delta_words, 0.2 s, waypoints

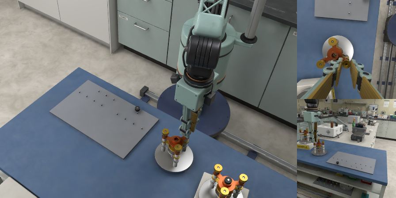R 175 926 739, 0 100 0, 62 0 79, 24. Base. Camera 1939, 3 73 69, 100 -4 0

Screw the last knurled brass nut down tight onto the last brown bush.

R down 3 cw 21 close 24 B500500500
